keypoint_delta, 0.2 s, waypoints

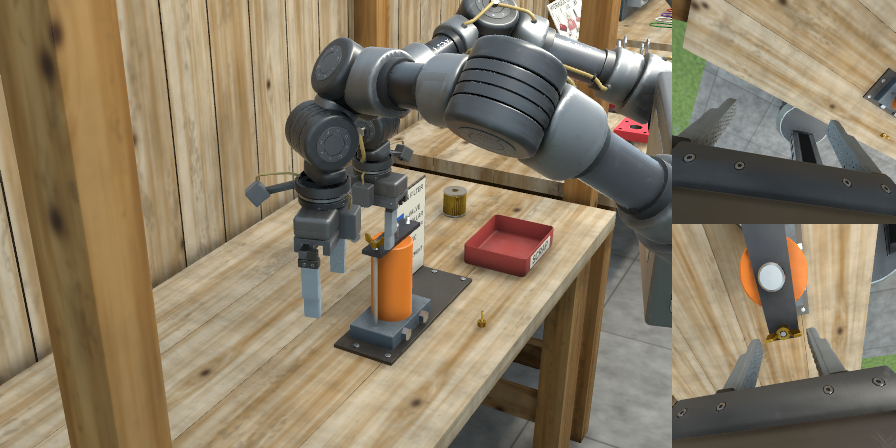R 49 684 1371, 0 100 0, 88 0 -48, 54. L -25 574 1016, 0 100 0, 26 0 96, 110. Base. Camera 905, -1 43 90, 100 2 0

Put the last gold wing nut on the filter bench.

R505503508500501499500500499 L499500500 B500500500
